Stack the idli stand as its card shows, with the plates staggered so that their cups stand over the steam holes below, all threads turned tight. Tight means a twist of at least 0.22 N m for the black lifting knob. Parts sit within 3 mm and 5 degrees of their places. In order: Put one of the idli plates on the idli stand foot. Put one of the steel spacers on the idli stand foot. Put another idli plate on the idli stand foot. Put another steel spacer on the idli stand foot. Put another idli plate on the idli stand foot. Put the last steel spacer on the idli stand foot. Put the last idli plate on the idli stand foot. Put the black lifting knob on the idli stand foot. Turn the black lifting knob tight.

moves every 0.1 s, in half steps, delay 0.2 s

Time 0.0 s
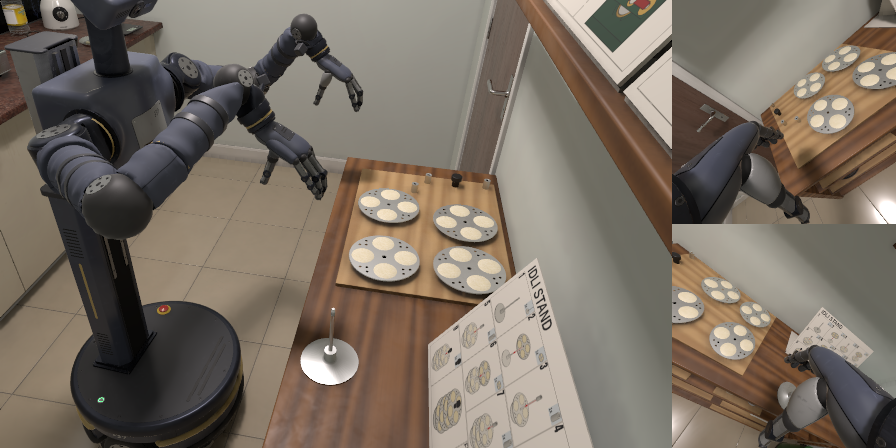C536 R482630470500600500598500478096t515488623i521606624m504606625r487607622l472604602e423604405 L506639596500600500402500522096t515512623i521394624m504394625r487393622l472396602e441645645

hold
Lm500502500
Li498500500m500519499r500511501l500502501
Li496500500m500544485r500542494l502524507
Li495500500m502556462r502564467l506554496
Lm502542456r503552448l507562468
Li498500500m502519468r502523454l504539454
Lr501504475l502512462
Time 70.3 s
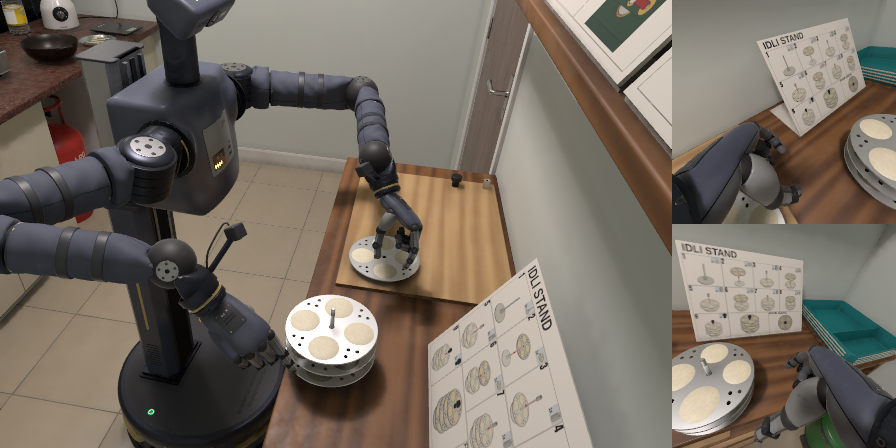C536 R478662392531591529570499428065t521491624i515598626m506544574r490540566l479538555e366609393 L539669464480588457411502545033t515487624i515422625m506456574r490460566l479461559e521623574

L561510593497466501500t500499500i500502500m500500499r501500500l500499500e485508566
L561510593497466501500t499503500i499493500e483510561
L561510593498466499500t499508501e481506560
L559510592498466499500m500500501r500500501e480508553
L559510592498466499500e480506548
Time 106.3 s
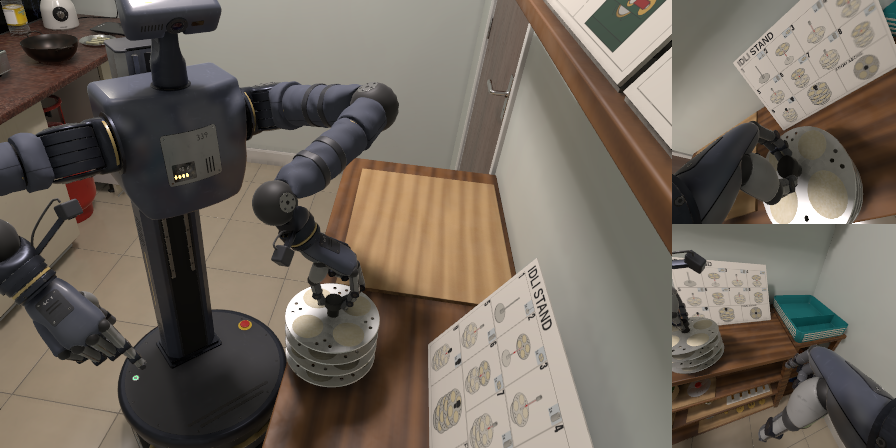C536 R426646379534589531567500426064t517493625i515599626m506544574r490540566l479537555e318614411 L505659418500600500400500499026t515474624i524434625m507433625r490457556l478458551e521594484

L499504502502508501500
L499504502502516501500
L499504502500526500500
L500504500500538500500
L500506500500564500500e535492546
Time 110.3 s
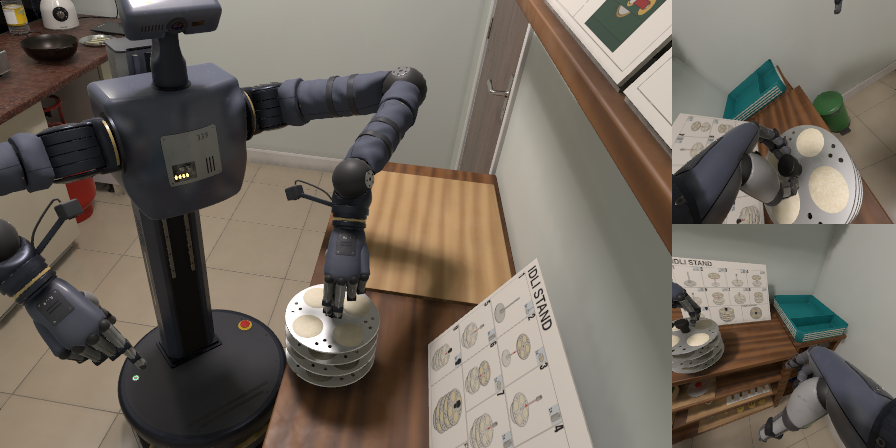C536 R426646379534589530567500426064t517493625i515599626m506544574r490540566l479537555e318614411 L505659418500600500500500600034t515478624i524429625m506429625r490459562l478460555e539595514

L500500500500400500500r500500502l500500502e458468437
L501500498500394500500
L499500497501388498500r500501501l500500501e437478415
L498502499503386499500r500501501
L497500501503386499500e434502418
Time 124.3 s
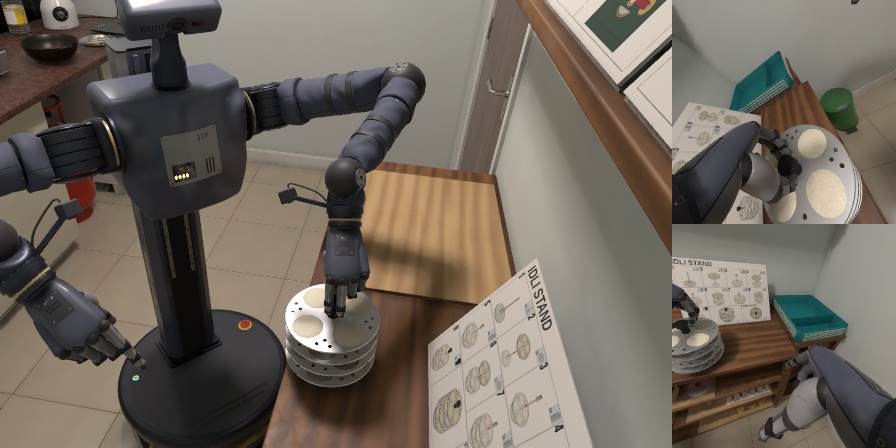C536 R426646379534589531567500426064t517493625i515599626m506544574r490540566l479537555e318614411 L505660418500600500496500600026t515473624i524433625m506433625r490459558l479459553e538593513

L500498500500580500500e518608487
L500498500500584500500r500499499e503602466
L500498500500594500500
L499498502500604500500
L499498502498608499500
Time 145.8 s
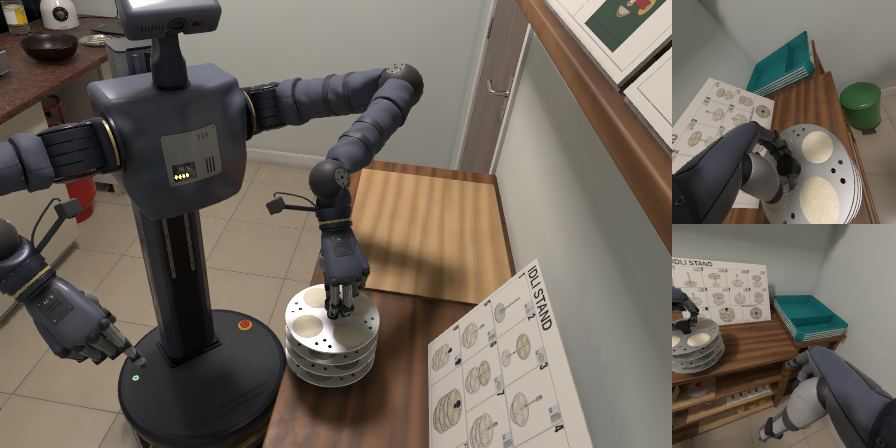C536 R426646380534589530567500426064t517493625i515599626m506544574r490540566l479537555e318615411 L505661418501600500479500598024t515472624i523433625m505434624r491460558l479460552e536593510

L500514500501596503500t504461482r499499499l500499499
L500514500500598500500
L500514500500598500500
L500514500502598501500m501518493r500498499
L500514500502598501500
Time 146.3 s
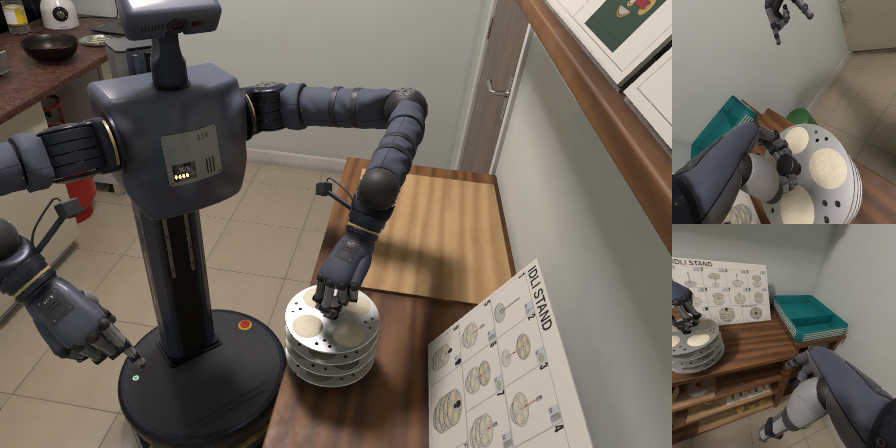C536 R425646380534589530567500426064t517493625i515599626m506544574r490540566l479537555e318615411 L505661418501600500561500579024t515473624i524433625m505434624r490458556l478458551e541606513

L500516500502598501500
L499516502502598501500
L499516502502574501500
L499516502504536502500
hold
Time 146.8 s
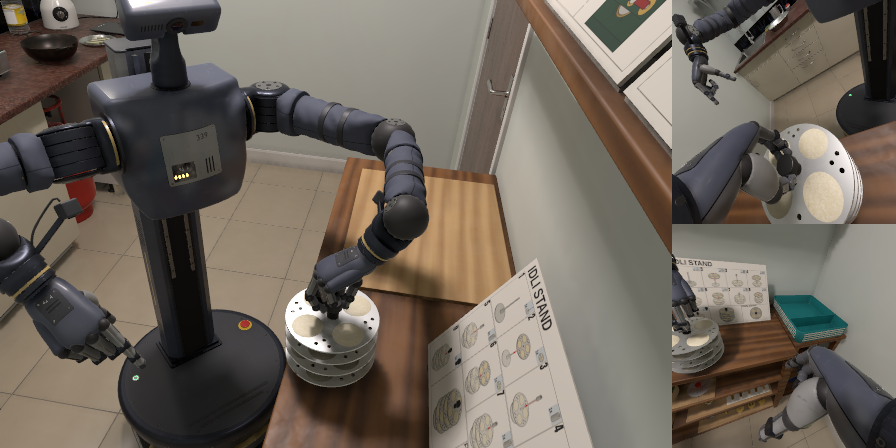C536 R425646379534589530567500426064t517493625i515599626m506544574r490540566l479537555e318615411 L505661418500600499600500505024t514473624i524434625m507434625r490457556l478458551e534617495

hold
L500502500500500500500t505462484i497519494m499517493
L500504500501498498500t502481494i498509497m499509497
L499508502503496499500t500501500i500500499m500501500
L499504502503494499500t500502500i500499500m500499500
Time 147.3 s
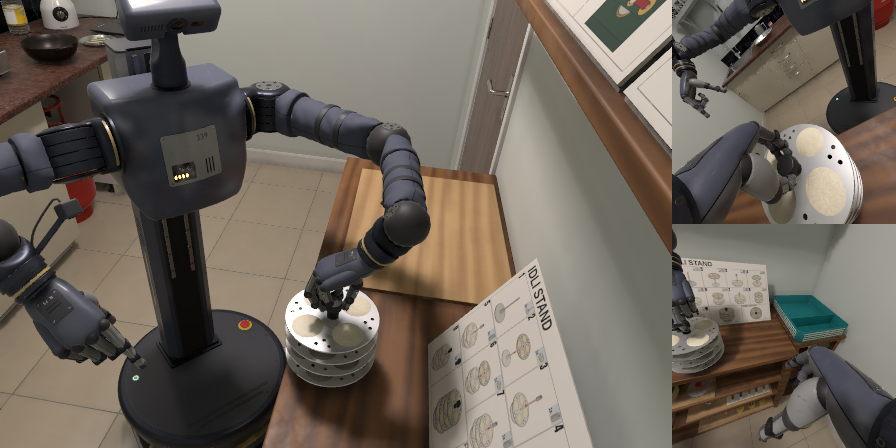C536 R425646379534589530567500426064t516493625i515599626m506544574r490540566l479537555e318615411 L505661418500600499600500497024t514473624i524433625m506433625r490457556l478458551e531618491

L499500502502490501500t500502500i500497500m501497500
L500498500500478500500t501502500i500496501m500496500
L500498500500464500500t501504500i500495500m500495500r500502502l500501502
L500500500500436500500t502503500i500498500m500497500r500501504l500501503e533492559
L501500503500408500500t501501500m500499500r500502507l501503504
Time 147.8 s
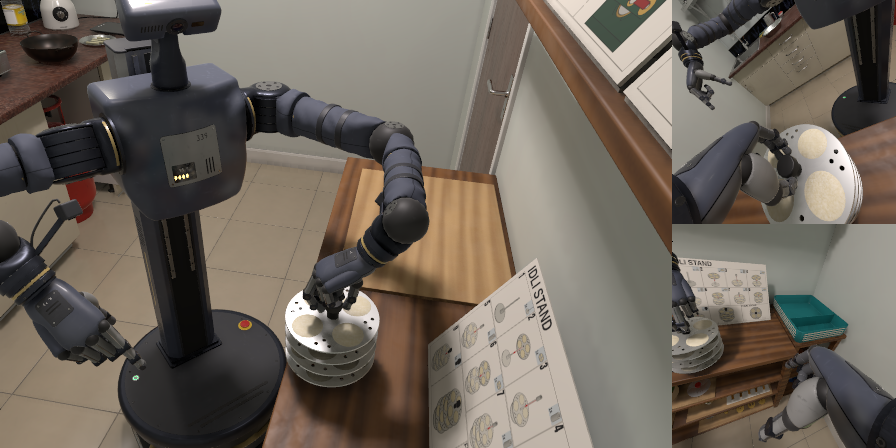C536 R426646379534589531567500426064t516493625i515599626m506544574r490540566l479537555e318615411 L504661418500600500600500510032t513477624i524430625m506430625r490457556l478458551e533618493

L501498503500398500500r500501506l501502505
L499498502499398502500t500499500r500501503l500500503e524452568
L498498499497408501500r500500502l500500503
L498498499497418501500r500500502
L498500499500424500500l500500502e493438514
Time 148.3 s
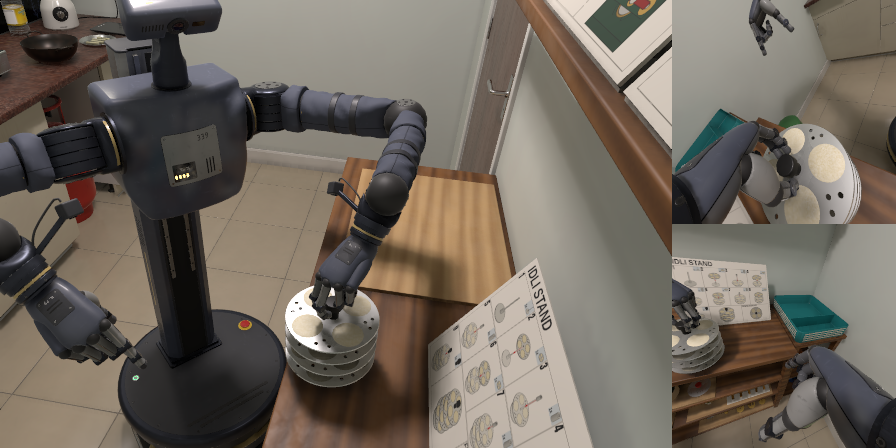C536 R426646379534589531567500426064t517493625i515599626m506544574r490540566l479537555e318615411 L505661418500600501560499580035t515479624i524428625m506428625r490459563l478461557e541612510

L502500501500424500500r500500502l500500502
L499500502500424500500e490470493
L497500501500420500500
L499500497500412500500
L501498498500404500500
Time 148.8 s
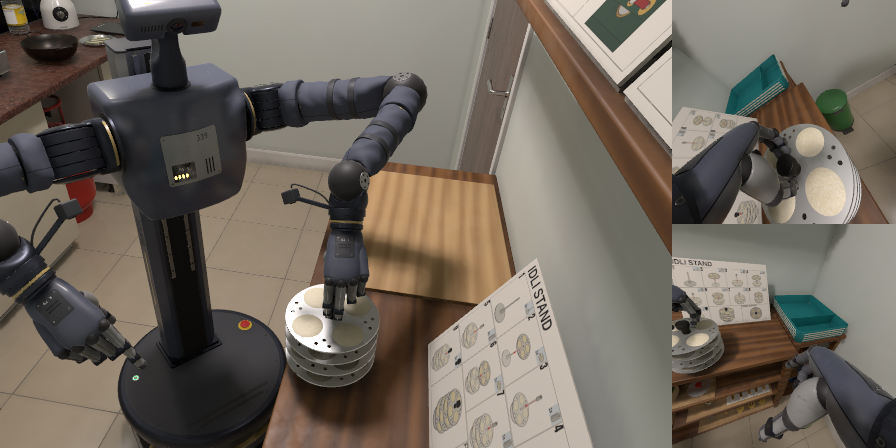C536 R425646379534589531567500426064t516493625i515599626m506544574r490540566l479537555e318615411 L504661418500600501495499600035t515479624i524428625m506428625r490459566l478461560e540598514

L501500498500398500500
L500500500501394498500
L500500500501392498500e444488414
L498500499501402498500
L497500501503440499500
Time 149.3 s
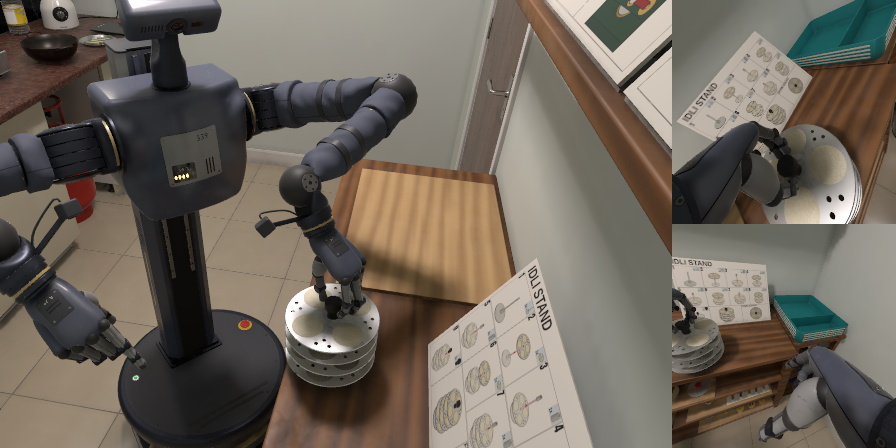C536 R426646379534589530567500426064t516493625i515599626m506544574r490540566l479537555e318615411 L505661418500600499418500558035t515479624i524428625m506428625r490459566l478461560e532594499

hold
L501500503502496501500
hold
Lt500496500i500504500m500504500
L500498500500504500500
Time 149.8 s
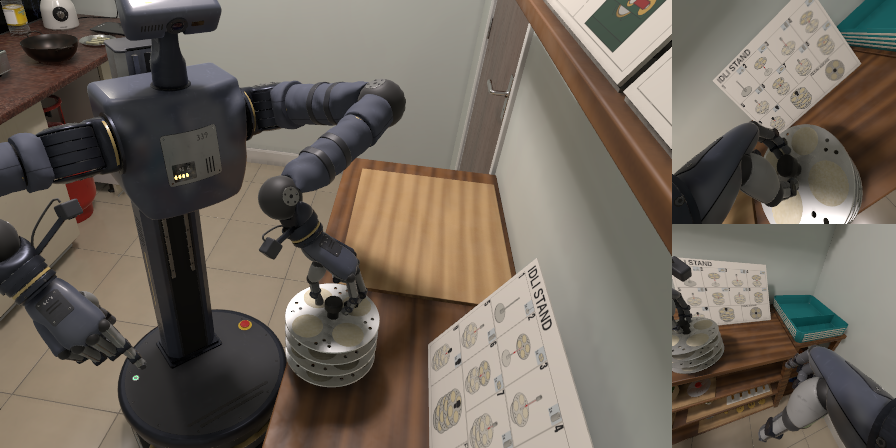C536 R426646379534589530567500426064t517493625i515599626m506544574r490540566l479537555e318614411 L505660418500600500403500525035t515479624i524428625m506428625r490459566l478461560e525594489

L502496501500508500500t500496500i500504500m500504500
L502496501500512500500t500496500i500504500m500504500
L502500501500518500500t500501500i500504500m500499500
L500506500500528500500t501492498i499503499m500503499
L500512500500540500500t502476493i498510497m500510496r500500498l501500498
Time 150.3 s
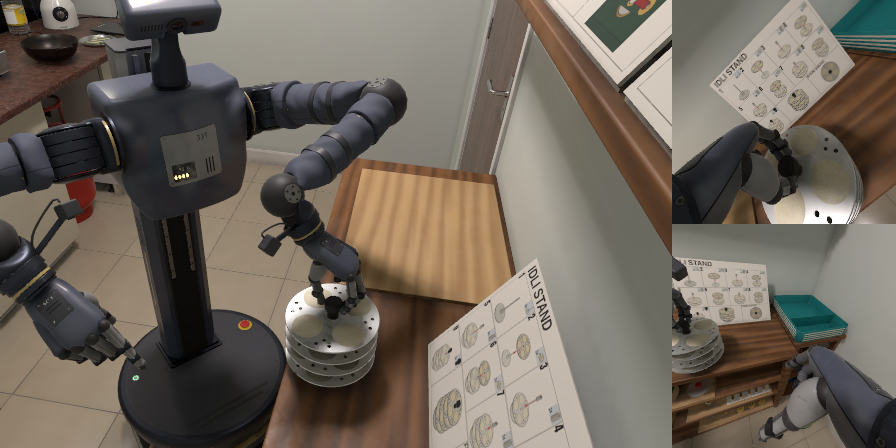C536 R426646379534589531567500426064t517493625i515599626m506544574r490540566l479537555e318614411 L505660418500600500405500531028t515476624i524432625m506432625r490459566l478461560e526594490

L499514502500562500500t503464486i497516494m499517493r500500497
L501512503501584503500t503460482i498519493m499518492l501499497
L502512501501594503500t503462483r500500497l501500497
L502512501500596500500i498520493r500500497
L502512501500596500500l500500498
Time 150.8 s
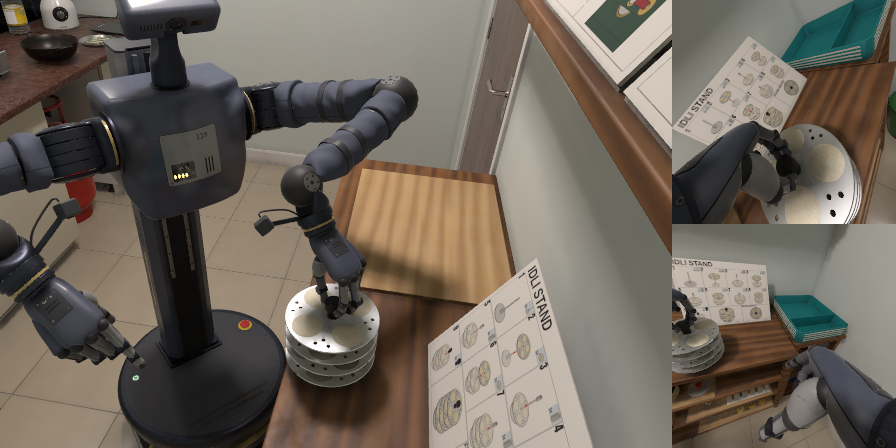C536 R425646379534589530567500426064t516493625i515599626m506544574r490540566l479537555e318614411 L504661418500600500428500570024t516473624i523433625m506433624r490459563l479461557e533596500

L502514501502596501500t502463483r500500497l500500498
L502514501501596503500
L502514501499596502500r500499497l500499498
L502514501499592502500
L500514500502582501500t498464484m500517493r499499498l500499498
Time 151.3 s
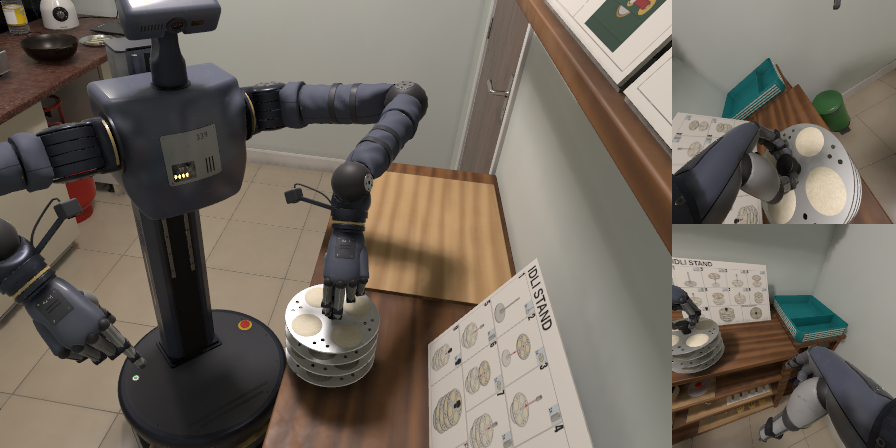C536 R425646379534589530567500426064t516493625i515599626m506544574r490540566l479537555e318614411 L505661418500600500516500599024t518472624i525433625m505434624r490460559l479461554e541603514

L498514499502568501500
L497514501502552501500
L498514504502536501500t494464484r500499499l500499499
L498514504502520501500
Lt492464484
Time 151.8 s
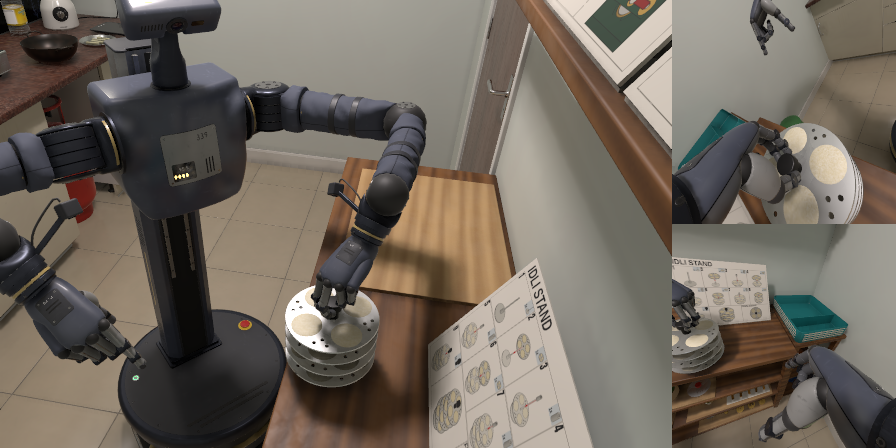C536 R425646379534589530567500426064t517493625i515599626m506544574r490540566l479537555e318614411 L505661418500600500569500573023t522472623i524433625m505435624r490459557l478459552e542614511

hold
hold
L498514504502508501500t491464484m501515494r500499499
L498514504502524501500
L499516502502538501500t489464483
L499516502502546501500
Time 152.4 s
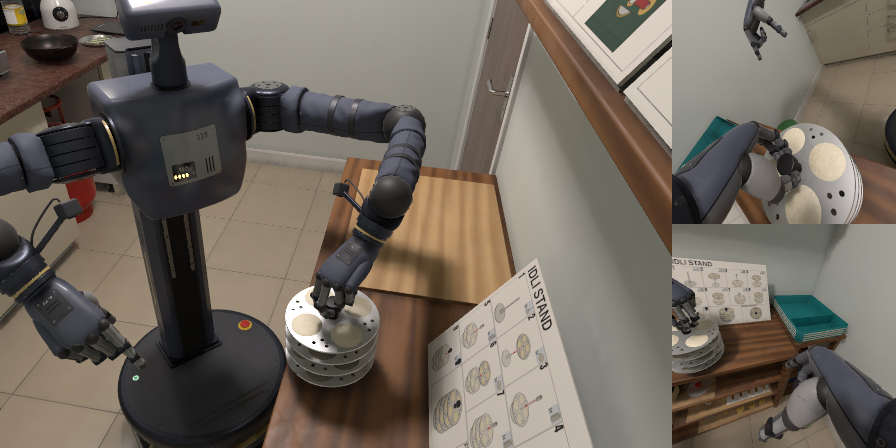C536 R425646379534589530567500426064t517493625i515599626m506544574r490540566l479537555e318614411 L505661418500600499573500568023t522472623i524433625m505435624r490458556l478458551e541615509

L498514504503546499500
L498514504503542499500
L498514504502532501500t488464483
L498514504502518501500
hold
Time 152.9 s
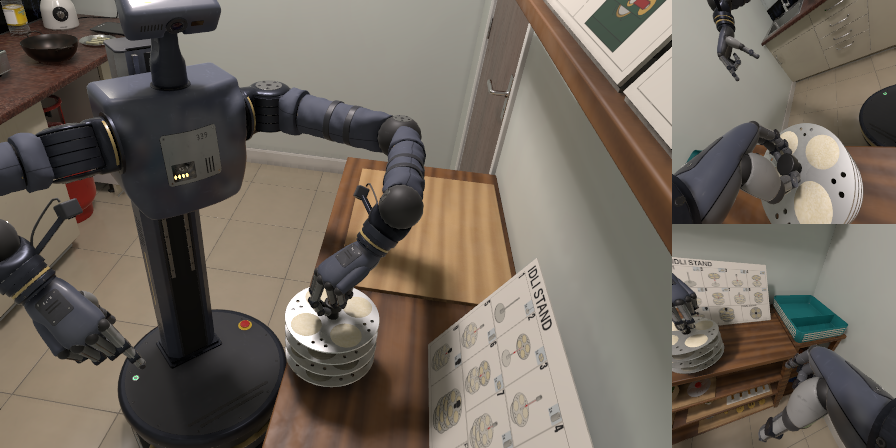C536 R425646379534589530567500426064t516493625i515599626m506544574r490540566l479537555e318614411 L505661418500600499592500540023t521472623i524433625m506435624r490457556l478458551e538618502

hold
L500504500502500501500t492468487i498517495m500513495
L501506503t494486496i499507498m500506498
L501502503502498501500t500501500i500499500m500499500
L499498502503496499500t500502500i500498500m500498500
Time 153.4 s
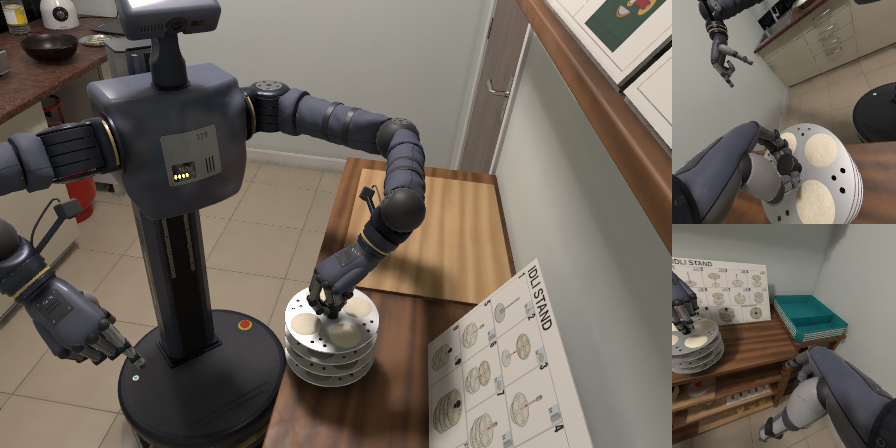C536 R425646379534589530567500426064t516493625i515599626m506544574r490540566l479537555e318614411 L505661418500600499593500536023t521472623i524433625m506435624r490457556l478458551e537619501

Lt500503500i500498500m500497500
L499496502t499504500i500497500m500497500
L499482502t497512500i500490500m501489500r500502504l500501503
L499466502500498500500t495516500i500485500m501482500r500501503
L499456502500490500500i499489500m501487500r500502507l501502506
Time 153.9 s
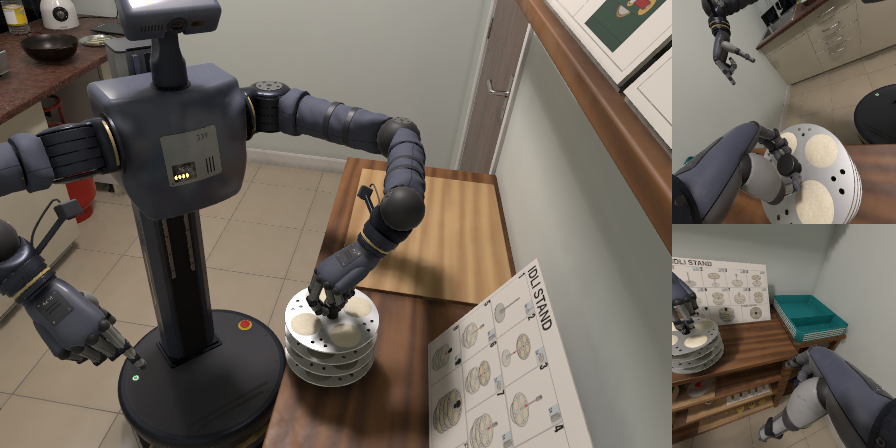C536 R426646379534589531567500426064t516493625i515599626m506544574r490540566l479537555e318614411 L505661418500600501593500538030t522475624i524429625m505431625r490457556l478458551e538618501

L499452502500478500500t496507500r500501504
L496454504500470500500l500500503e510468525
L494458508500464500500t498500501m500500501r500500502l500500502e512464535
L489462513500462500500r500500502l500500502
L487464513499464502500
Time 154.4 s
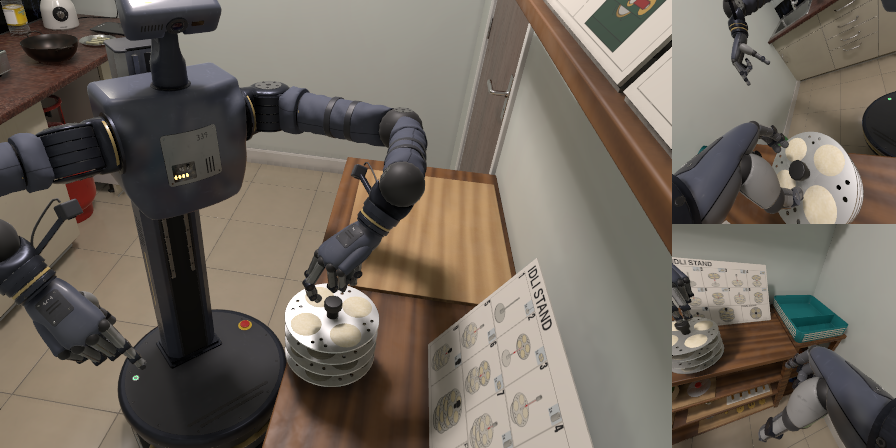C536 R426646379534589531567500426064t517493625i515599626m506544574r490540566l479537555e318614411 L504650418500600501586500550060t516491624i524416625m506416625r490459562l479460557e539613504

L486466515499466502500r500500502
L486472515500470500500r500500502l500500501
L487478513500478500500
L490482511500488500500
L495490506500494500500
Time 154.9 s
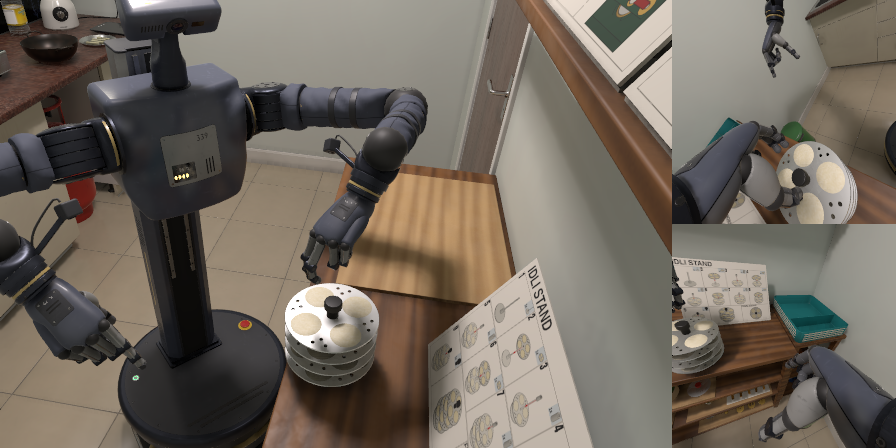C536 R426646379534589531567500426064t517493625i515599626m506544574r490540566l479537555e318615411 L501641422500600500566500575060t515491625i524416625m506416626r490459565l478461559e541605513

hold
hold
hold
hold
hold
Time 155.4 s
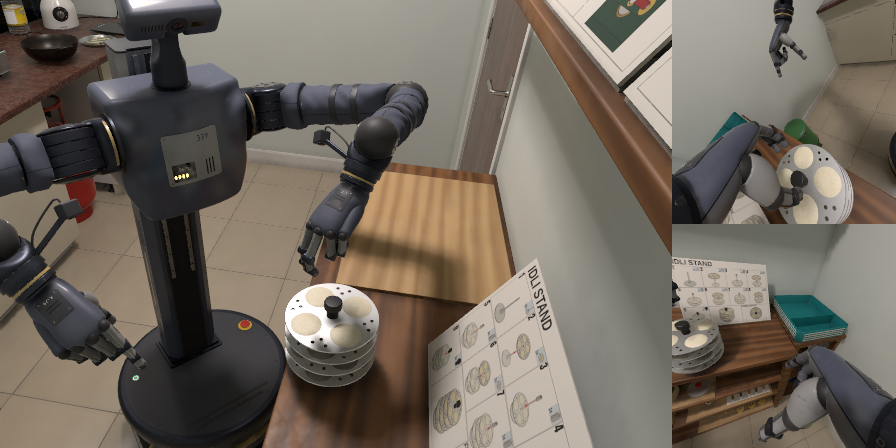C536 R426646379534589531567500426064t517493625i515599626m506544574r490540566l479537555e318615411 L500638423500600500561500579060t515491625i524416625m506416626r490459566l478461560e541603515

hold
hold
hold
hold
hold
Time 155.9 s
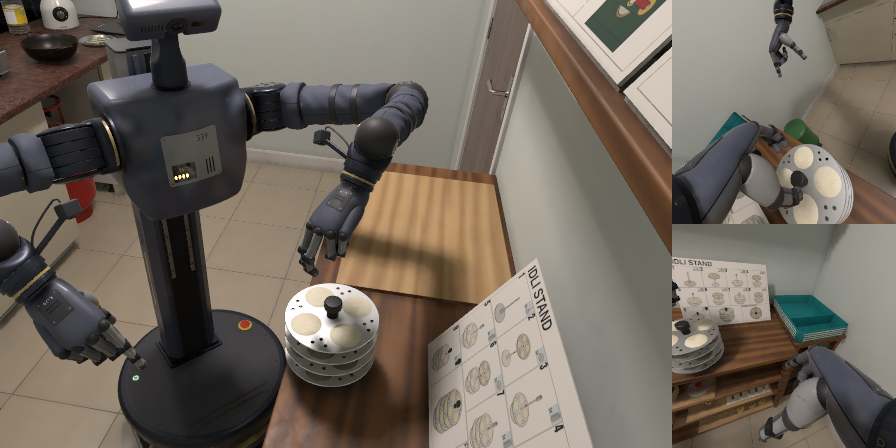C536 R426646379534589530567500426064t517493625i515599626m506544574r490540566l479537555e318615411 L500638423500600500561500579060t515491625i524416625m506416626r490459566l478461560e541603515

done
